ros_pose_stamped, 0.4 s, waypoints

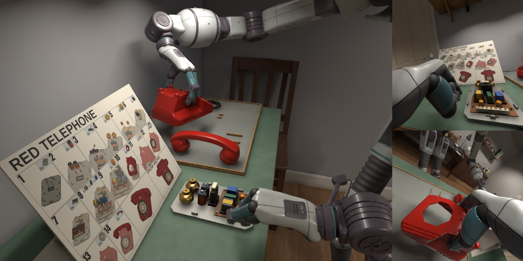R 650 -401 162, 16 12 -98, -48 88 3, 89, tips 21 4 153, 30 113 155, 6 113 155. L 676 107 55, 40 -60 -70, -81 12 -57, 0, tips 29 -54 100, 26 -59 153, 8 -54 93. Base. Camera 924 523 503, -31 -84 -44, -94 34 1
right_pose: {position: {x: 0.6503, y: -0.4013, z: 0.1617}, orientation: {x: -0.244, y: 0.964, z: 0.039, w: 0.095}}
right_gripper: {position: 0.0888}
right_thumb: {thumb_x: 0.0212, thumb_y: 0.0039, thumb_z: 0.1535}
right_index: {index_x: 0.0301, index_y: 0.1128, index_z: 0.1548}
right_middle: {middle_x: 0.0058, middle_y: 0.1135, middle_z: 0.1545}
left_pose: {position: {x: 0.6763, y: 0.1072, z: 0.0547}, orientation: {x: 0.538, y: -0.747, z: 0.390, w: 0.013}}
left_gripper: {position: 0.0000}
left_thumb: {thumb_x: 0.0295, thumb_y: -0.0535, thumb_z: 0.1002}
left_index: {index_x: 0.0261, index_y: -0.0590, index_z: 0.1533}
left_middle: {middle_x: 0.0084, middle_y: -0.0540, middle_z: 0.0933}
base: {forward: 0.0000, left: 0.0000, turn_left: 0.000}

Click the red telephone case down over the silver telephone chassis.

right_pose: {position: {x: 0.6330, y: -0.2717, z: 0.1822}, orientation: {x: -0.038, y: 0.994, z: 0.019, w: 0.098}}
right_gripper: {position: 0.0740}
right_thumb: {thumb_x: 0.0243, thumb_y: 0.0482, thumb_z: 0.1480}
right_index: {index_x: 0.0290, index_y: 0.0846, index_z: 0.1535}
right_middle: {middle_x: 0.0058, middle_y: 0.0994, middle_z: 0.1535}
left_pose: {position: {x: 0.6760, y: 0.1072, z: 0.0548}, orientation: {x: 0.538, y: -0.747, z: 0.390, w: 0.013}}
left_thumb: {thumb_x: 0.0296, thumb_y: -0.0551, thumb_z: 0.1001}
left_index: {index_x: 0.0255, index_y: -0.0598, index_z: 0.1536}
left_middle: {middle_x: 0.0083, middle_y: -0.0540, middle_z: 0.0932}
base: {forward: 0.0002, left: 0.0000, turn_left: 0.000}
